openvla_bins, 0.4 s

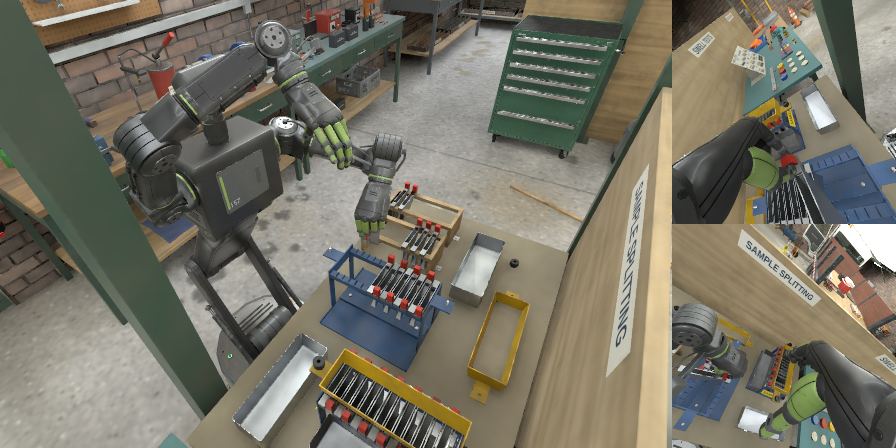R -19 -154 774, 4 75 66, 77 40 -50, 96, tips 15 -12 123, 21 106 124, 4 106 125, -13 107 122, -28 104 102. L 77 22 964, 4 74 67, 40 -63 67, 3, tips 16 -33 125, 16 -57 126, 6 -45 63, -10 -43 56, -22 -42 50. Base. Camera 1024, -5 -74 -67

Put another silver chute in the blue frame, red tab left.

127 129 127 128 128 128 255 128 128 128 128 128 128 128 128 128 128 128 128 128 128 128 123 190 153 129 151 148 0 128 128 128 128 128 128 128 128 128 128 128 128 128 128 128 128 128 128
